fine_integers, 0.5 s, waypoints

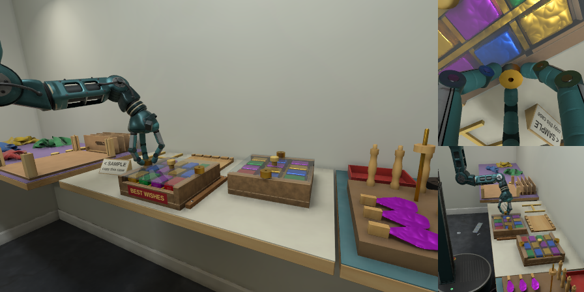R 382 -140 84, 0 0 -100, -42 91 0, 28, tips 0 -22 153, 19 11 153, -19 11 153. Base. Camera -111 -645 261, 88 42 -21, 42 -91 -4
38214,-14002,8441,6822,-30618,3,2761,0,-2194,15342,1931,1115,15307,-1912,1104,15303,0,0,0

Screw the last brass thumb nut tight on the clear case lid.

38227,-14058,8440,7332,-30520,37,1012,0,-1197,14946,792,492,14750,-721,409,14761,-3,0,1
